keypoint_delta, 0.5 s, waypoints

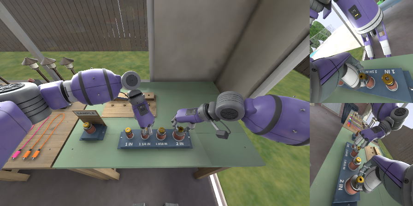R 120 428 228, 0 100 1, -92 0 40, 17, tips 15 30 124, 23 63 125, 6 62 125, -10 41 58. L -50 429 227, -1 100 1, -54 -1 84, 17, tips 16 -31 124, 24 -62 125, 6 -64 125, -10 -42 57. Base. Head 0 48. Camera 527, 0 74 67, 100 0 0

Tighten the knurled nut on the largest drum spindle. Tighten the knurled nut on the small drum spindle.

R500500501501501493496501503t500499500i500501500m500502500r500500500 L502499501500500504498500493t500502500i500498500m500499500r500500499 B500500500
